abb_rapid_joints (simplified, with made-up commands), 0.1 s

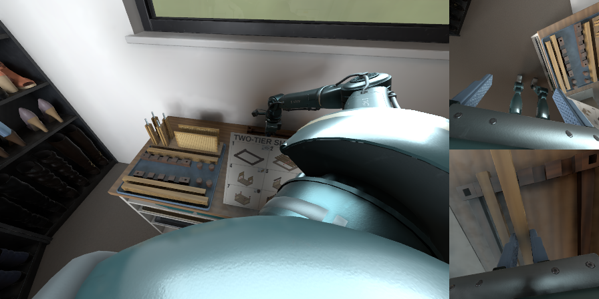R joints 76 80 -108 71 -81 60 -48, 367 -600 79, 0 1 -100, 59 -80 -1, 22. L joints 121 28 -107 73 116 -97 43, 526 169 436, 0 0 -100, 0 -100 0, 110. Torso joints 424. Base. Head -42 47. Camera 89 -53 612, 51 -46 -73, -67 -74 0
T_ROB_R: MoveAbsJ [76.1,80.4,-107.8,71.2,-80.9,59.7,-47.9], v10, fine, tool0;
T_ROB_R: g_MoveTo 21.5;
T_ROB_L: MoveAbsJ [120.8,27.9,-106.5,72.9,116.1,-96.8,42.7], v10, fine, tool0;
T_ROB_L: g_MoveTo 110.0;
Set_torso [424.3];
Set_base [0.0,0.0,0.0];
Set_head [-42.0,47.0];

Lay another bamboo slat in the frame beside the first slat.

T_ROB_R: MoveAbsJ [72.5,83.2,-108.1,68.4,-76.4,58.1,-55.2], v300, fine, tool0;
T_ROB_R: g_MoveTo 0.0;
T_ROB_L: MoveAbsJ [120.8,27.9,-106.5,72.9,116.1,-96.8,42.6], v10, fine, tool0;
Set_base [0.1,0.1,0.0];
